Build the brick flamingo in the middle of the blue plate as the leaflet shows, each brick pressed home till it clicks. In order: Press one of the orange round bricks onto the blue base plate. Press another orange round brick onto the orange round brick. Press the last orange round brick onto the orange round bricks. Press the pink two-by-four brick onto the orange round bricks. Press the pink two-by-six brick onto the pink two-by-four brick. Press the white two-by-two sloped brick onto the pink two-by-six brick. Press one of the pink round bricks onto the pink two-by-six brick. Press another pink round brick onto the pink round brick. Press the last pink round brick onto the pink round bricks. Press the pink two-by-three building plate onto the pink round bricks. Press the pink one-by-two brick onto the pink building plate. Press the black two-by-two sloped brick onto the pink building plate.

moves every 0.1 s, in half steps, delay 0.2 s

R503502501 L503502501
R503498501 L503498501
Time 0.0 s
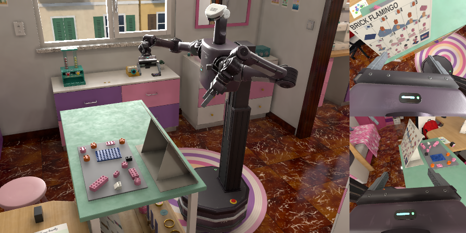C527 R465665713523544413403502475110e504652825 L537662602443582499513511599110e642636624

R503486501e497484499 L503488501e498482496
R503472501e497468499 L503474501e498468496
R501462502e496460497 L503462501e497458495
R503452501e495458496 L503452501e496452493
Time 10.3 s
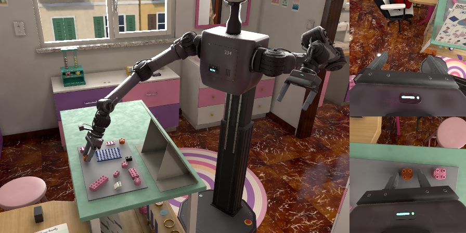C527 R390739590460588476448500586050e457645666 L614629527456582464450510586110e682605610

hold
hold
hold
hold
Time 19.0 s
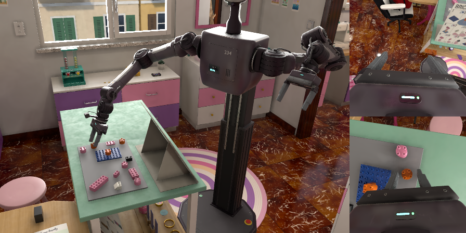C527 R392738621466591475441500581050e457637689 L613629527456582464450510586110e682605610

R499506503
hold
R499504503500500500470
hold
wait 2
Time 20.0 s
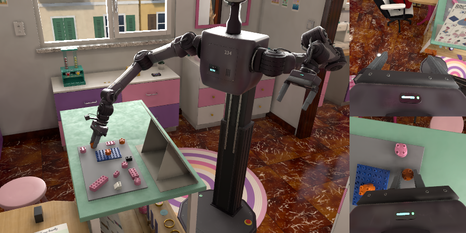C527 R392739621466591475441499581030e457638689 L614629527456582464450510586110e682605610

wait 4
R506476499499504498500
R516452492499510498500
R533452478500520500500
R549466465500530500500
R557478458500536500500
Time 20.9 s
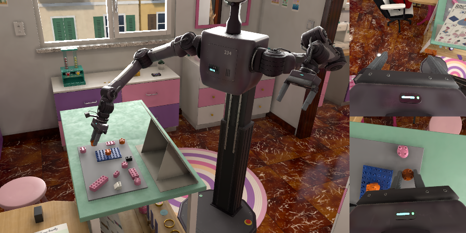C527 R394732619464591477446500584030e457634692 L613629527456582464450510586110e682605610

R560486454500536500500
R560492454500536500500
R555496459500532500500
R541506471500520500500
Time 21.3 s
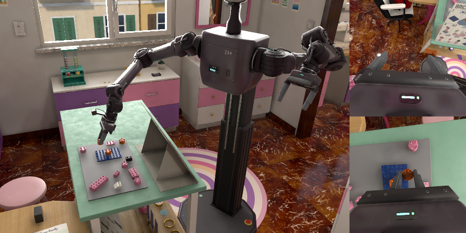C527 R407727609460591487470500595030e457638688 L614629527456582464450510586110e682605610

R524514485
R511514494499502498500
hold
hold
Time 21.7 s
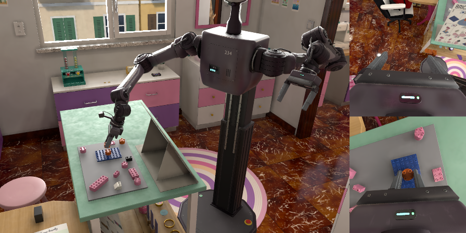C527 R415727603458590493482499598030e457641684 L614629526456582464450510586110e682605610

hold
R499514503
R499522503
R502520504500498500500
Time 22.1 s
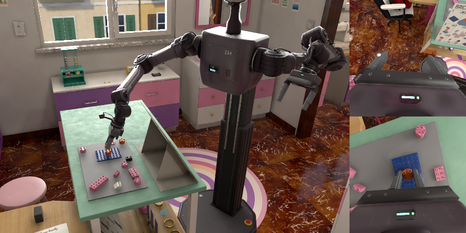C527 R415728603458591492482500598030e457642683 L614629527456582464450510586110e682605610

R502512504
R500508504
hold
hold
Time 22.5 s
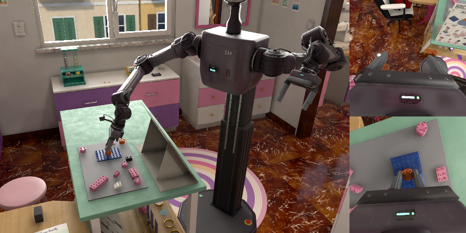C527 R415731603459591492481500598030e458643683 L614629527456582464450510586110e682605610

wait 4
R499506503
R500508504
R500510504501500497500
R498510505
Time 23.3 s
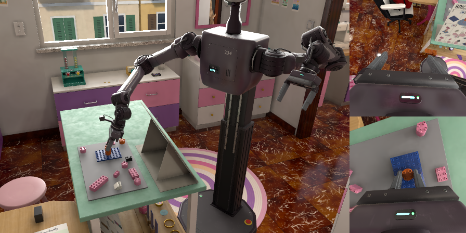C527 R415732603459591492481500598030e458643683 L614629527456582464450510586110e682605610

R501514506
R501516506
R502518508
R502520508503500496500
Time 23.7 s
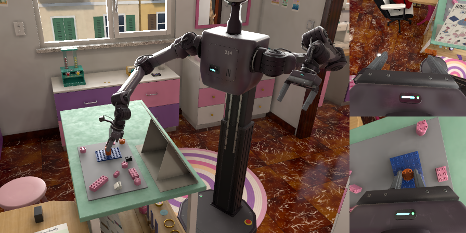C527 R415732603459591492481500598030e458643682 L614629527456582464450510586110e682605610

hold
R502516508
hold
hold
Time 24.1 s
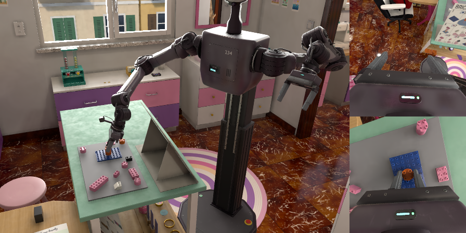C527 R415733603459591493481500598030e458643682 L614629527456582464450510586110e682605610

R501512506
R500508504500500500513
R500506504
R500504504
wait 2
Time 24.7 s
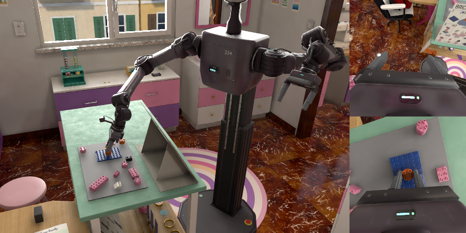C527 R415733603459591493481499598030e458643682 L614629527456582464450510586110e682605610

R499502503
hold
hold
hold
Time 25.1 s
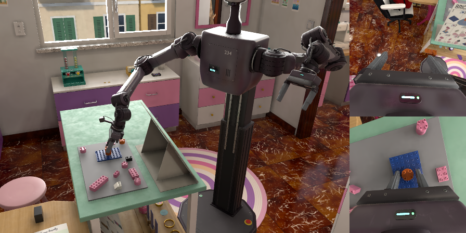C527 R415733603459591493481499598043e458643682 L614629527456582464450510586110e682605610

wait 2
R500478504499504498506
R502454508499508498500
R506452524501518493500
R514466538501528488500
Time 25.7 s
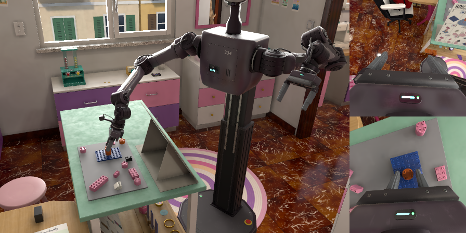C527 R416727603459591494484500599046e457642683 L614629527456582464450510586110e682605610

R519486549500534487500
R523504556501536486500
R524516557499534485500
R523522556497534486500
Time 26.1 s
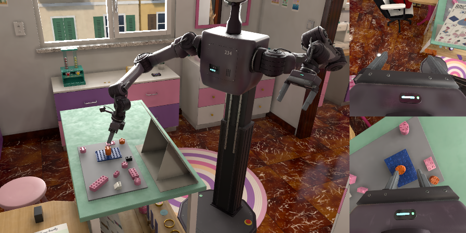C527 R420723612468595503508500600049e458641685 L614629527456582464450510586110e682605610

R524526557497534486500
R523526556497534486500
R522526554497534486500
R523524551496534488500
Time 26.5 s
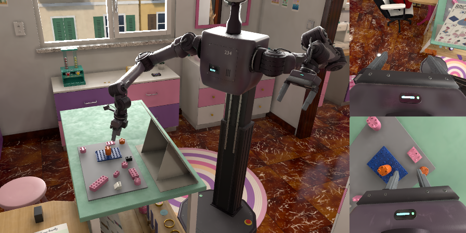C527 R425727624479598507533500594049e459640691 L614629527456582464450510586110e682605610

R520522546495528491500
R515518537496520493500
R510512522497510495500
hold
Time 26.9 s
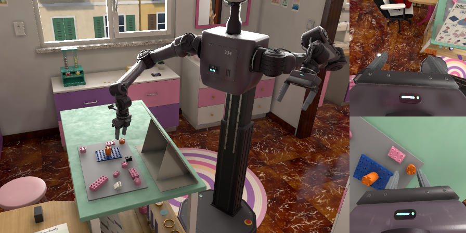C527 R429731632487599508551500586049e460639695 L614629527456582464450510586110e682605610

R502504504500500500500
hold
hold
hold
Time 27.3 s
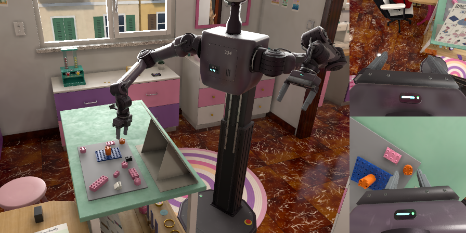C527 R430731634488599508553500585049e461638697 L613629527456583464450510586110e682605610

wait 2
R499506507
hold
R500504504
hold
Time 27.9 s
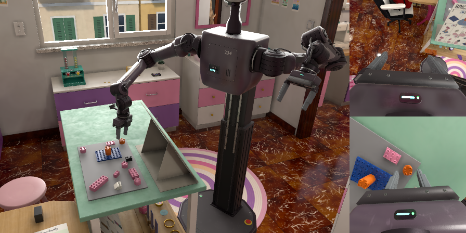C527 R430731634488599508553500585049e461638697 L614629527456582464450510586110e682605610

hold
R500524504
R500542504
R502546504
R499538503
R500524504
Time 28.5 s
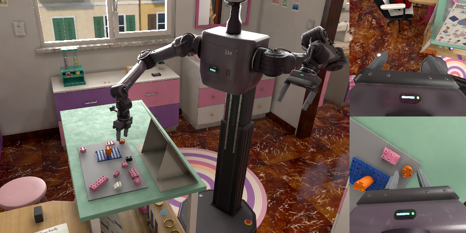C527 R430737634488599508553500585049e462641696 L614629527456582464450510586110e682605610

R500510504
hold
R499504503500500500470
hold
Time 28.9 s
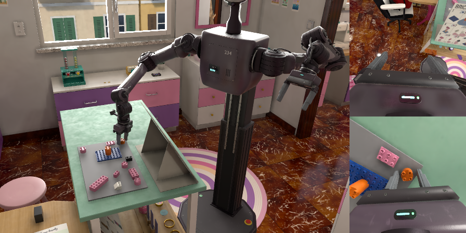C527 R430741634488599508553500585049e462642695 L614629527456582464450510586110e682605610

hold
hold
hold
hold
hold
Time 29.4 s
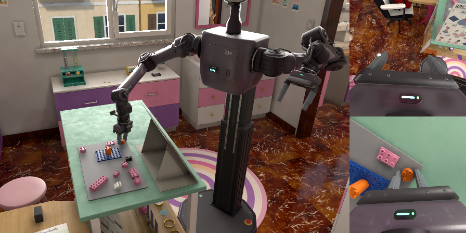C527 R430741634488599508553500585031e462642695 L614629527456582464450510586110e682605610

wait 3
R498480501499498498500
R496458493499492498500
R491458482500480500500
R488470473500470500500
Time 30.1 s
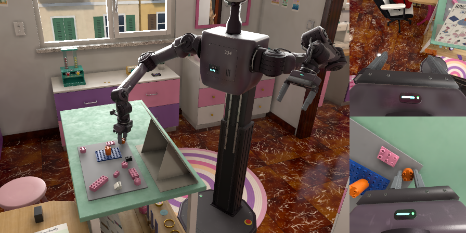C527 R429737633488599507552500586030e461640696 L613629527456582464450510586110e682605610

R483478468500464500500
R483482464500462500500
R482486462500462500500
R482488462500464500500
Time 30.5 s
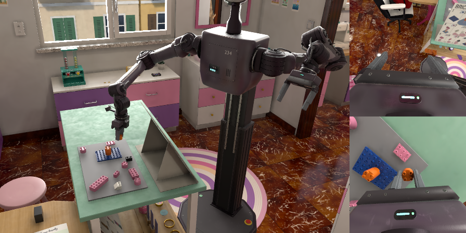C527 R427730628487599505534500594030e460639693 L614629527456582464450510586110e682605610

R482488462499464498500
R482488462498462501500
R482490462498462501500
R481492460500464500500
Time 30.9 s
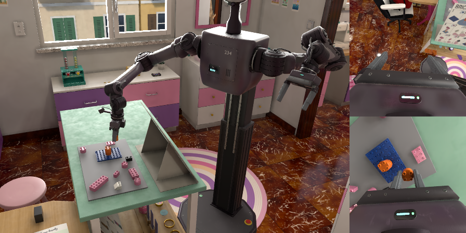C527 R422726617486599500502500600030e457640686 L614629527456582464450510586110e682605610

R481494460500464500500
R482496462500466500500
R486504469500478500500
R490510478498490501500
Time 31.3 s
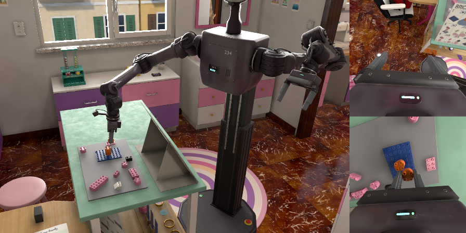C527 R418724608486599496473500596030e456641678 L614629527456582464450510586110e682605610

R493508490
R498506501
hold
hold
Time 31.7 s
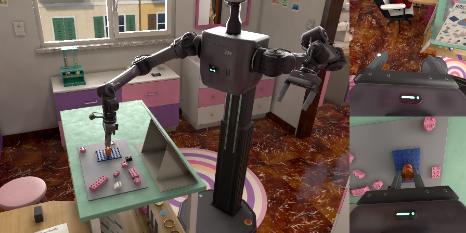C527 R416725603486599495466500594030e456641675 L614629527456582464450510586110e682605610

hold
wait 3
R501502502
hold
hold
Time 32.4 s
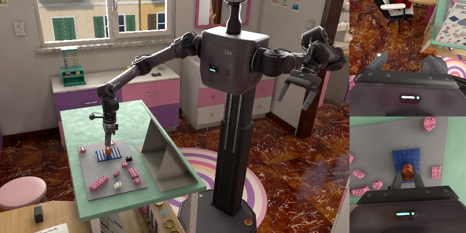C527 R416725603486599495466500594030e456641675 L614629527456582464450510586110e682605610

R499504503
hold
R499506503
R499514503501500497500
R499518503
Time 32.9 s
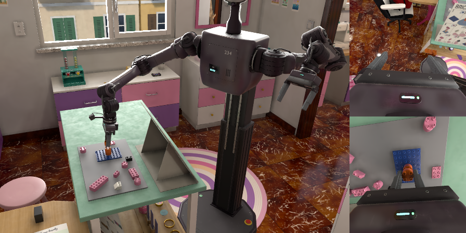C527 R416725603486599495466500594030e456642675 L614629527456582464450510586110e682605610

R499514503500500500500
hold
hold
hold
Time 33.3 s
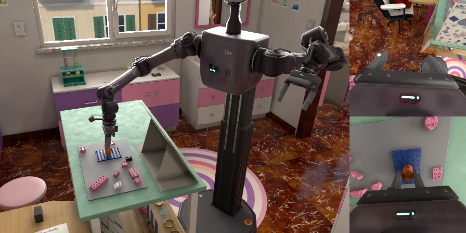C527 R416728603487599496466500594030e456642674 L614629527456582464450510586110e682605610

R499504503
hold
hold
hold
hold
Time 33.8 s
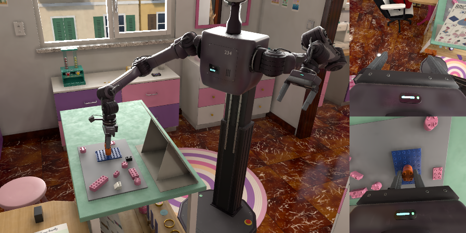C527 R416728603487599495466500594030e456642674 L614629527456582464450510586110e682605610

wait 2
R502506504
R502510504
R500512504
R500510504
R501512506501500497500
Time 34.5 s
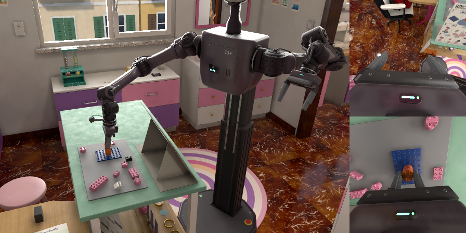C527 R416729603487599495466500594030e456643673 L614629527456582464450510586110e682605610

R501514506
R501516506
R501518506
hold
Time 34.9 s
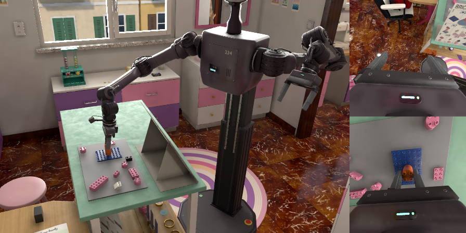C527 R416729603488599495466500594030e456643673 L614629527456582464450510586110e682605610

R502514508
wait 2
R501510506
R500506504500500500513
R500504504
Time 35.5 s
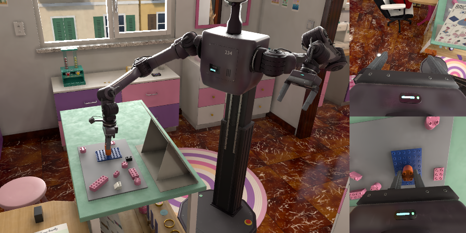C527 R416730603487599495466500594030e456643673 L614629527456582464450510586110e682605610

hold
R500502504
hold
hold
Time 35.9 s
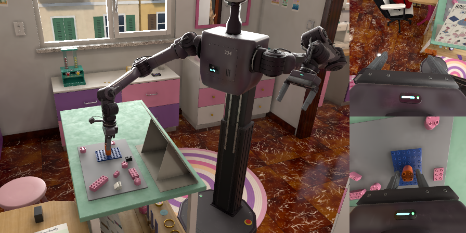C527 R416730603487599495466500594043e456643673 L613629527456582464450510586110e682605610

hold
hold
R501480502500498500506
R502456499498494501500
R505452493497482504500
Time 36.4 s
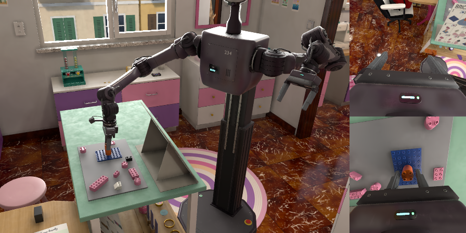C527 R416729603487599496466500594043e456642674 L614629527456582464450510586110e682605610

R513464486498468505500
R522478477497464504500
R526490472496464505500
R529500469496462505500
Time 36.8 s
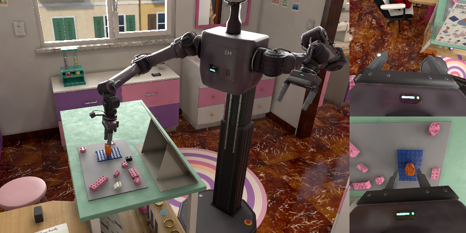C527 R418719600485599492450500587049e455639676 L614629527456582464450510586110e682605610

R529508469496462505500
R529512466494464506500
R530514468493464504500
R530514468495464503500
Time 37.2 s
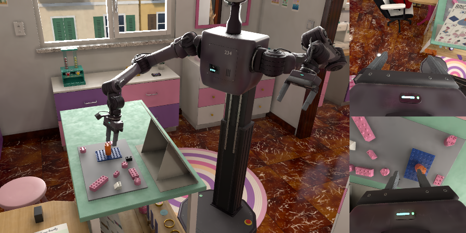C527 R424718593485598485430500571049e455639677 L614629527456582464450510586110e682605610

R530514468495464503500
R530514468493462504500
R529516469492462502500
R530516468492464502500
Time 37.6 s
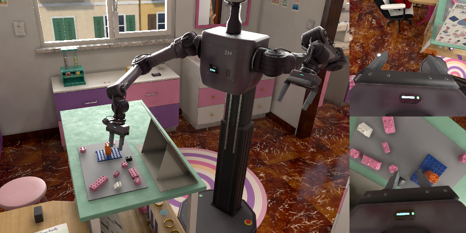C527 R431721584488596477411500546049e455641675 L614629527456582464450510586110e682605610

R530514468492464502500
R531514470494464501500
R531514470494464501500
R531514470493464499500
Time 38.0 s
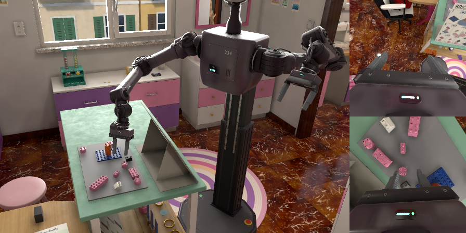C527 R438724577493595470402500522049e456642673 L614629527456582464450510586110e682605610

R531514470493464499500
R532514471493462499500
R532512471493462499500
R532514471492464498500
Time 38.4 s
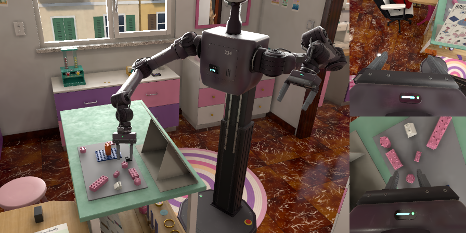C527 R446727569504593464401500490049e456644667 L614629527456582464450510586110e682605610

R531514470492466498500
R530512475495470498500
R525510480496478497500
R515506490497488499500
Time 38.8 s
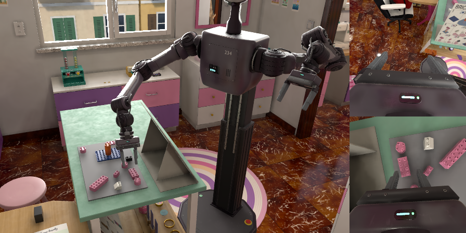C527 R453730562515591462407500463049e457645660 L614629527456582464450510586110e682605610

R504504500
hold
hold
hold
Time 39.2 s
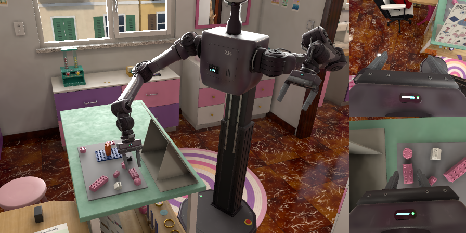C527 R455731559519591462410500456049e458645658 L614629526456582464450510586110e682605610

hold
R499520503
R500540504
R501544506
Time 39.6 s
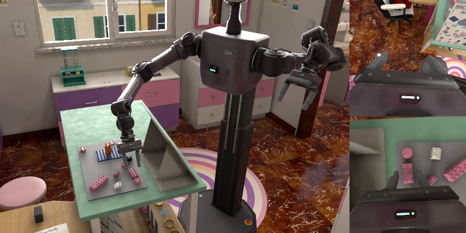C527 R455732559519591462410500456049e458646657 L614629527456582464450510586110e682605610

R500536504
R499522503
hold
hold
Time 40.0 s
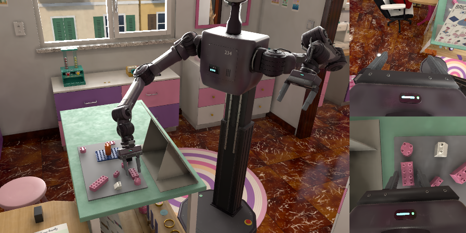C527 R455740559519591462410500456049e460648655 L614629527456582464450510586110e682605610

R502500504500500500470
hold
R499502503
hold
hold
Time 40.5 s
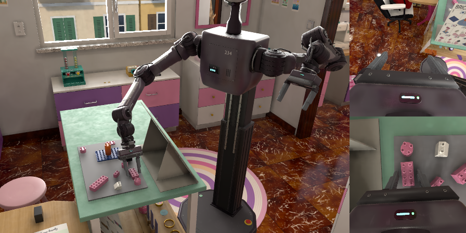C527 R455740559519591462410500456049e460648655 L614629527456582464450510586110e682605610

hold
hold
hold
hold
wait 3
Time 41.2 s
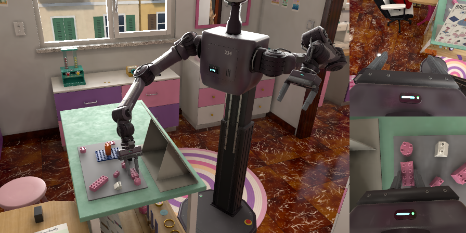C527 R455740559519591462410500456031e460648655 L614629527456582464450510586110e682605610

R500500504
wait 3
R498478505500502500500
R494458510500506500500
R484458517500518500500
